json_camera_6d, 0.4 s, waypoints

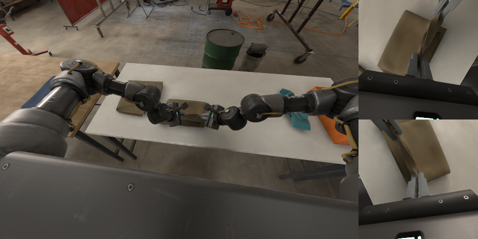R 133 -16 659, -39 -6 92, 32 -95 7, 4. L 19 -23 663, 47 0 88, 18 98 -9, 7. Base. Head 8 58. Camera 658, 0 -53 -85
{"right": {"position": [0.133, -0.016, 0.659], "rotation": [-0.865, -0.320, -0.386, 0.317, -0.946, 0.073], "gripper": 0.004}, "left": {"position": [0.019, -0.023, 0.663], "rotation": [0.864, -0.206, -0.460, 0.183, 0.979, -0.094], "gripper": 0.007}, "base": [0.000, 0.000, 0.000], "head": [0.138, 1.011]}

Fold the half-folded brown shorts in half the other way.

{"right": {"position": [0.135, 0.021, 0.675], "rotation": [-0.863, -0.316, -0.393, 0.357, -0.933, -0.034], "gripper": 0.002}, "left": {"position": [0.020, 0.014, 0.680], "rotation": [0.865, -0.209, -0.457, 0.240, 0.971, 0.009], "gripper": 0.005}, "base": [0.000, 0.000, -0.001], "head": [0.138, 1.010]}
